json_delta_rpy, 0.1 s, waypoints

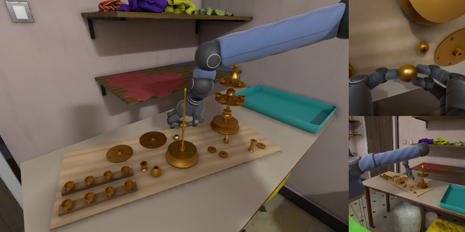R 823 -271 50, 45 -6 -89, 37 92 12, 31, tips 0 -28 158, 15 29 160, -15 22 159. Camera 282 136 478, 73 -48 -49, -55 -84 2

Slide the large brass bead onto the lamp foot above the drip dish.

{"arm": {"position": {"x": -15.1, "y": 2.4, "z": 56.3}, "rotation": {"roll": 0.0, "pitch": 0.2, "yaw": -0.3}, "grip": 0.11, "thumb": {"thumb_x": 0.0, "thumb_y": 12.3, "thumb_z": -5.7}, "index": {"index_x": 0.0, "index_y": -12.7, "index_z": -4.9}, "middle": {"middle_x": 0.0, "middle_y": -8.8, "middle_z": -3.5}}}
